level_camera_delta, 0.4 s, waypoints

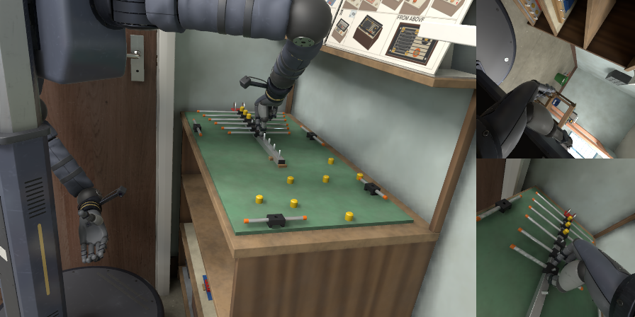R 103 375 1148, 1 100 1, -22 -1 97, 9, tips 16 29 124, 16 60 125, 7 45 63, -10 42 56, -22 42 51. L -333 596 841, 7 -48 -87, -47 -79 40, 96, tips 15 12 123, 21 -106 124, 4 -106 125, -13 -107 122, -28 -104 102. Base. Camera 1217, 3 38 92, 100 -9 0

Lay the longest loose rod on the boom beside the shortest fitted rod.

R499499499500500500503t500497500i499502500m500500500r500499500l500500500 L500500500 B500500500
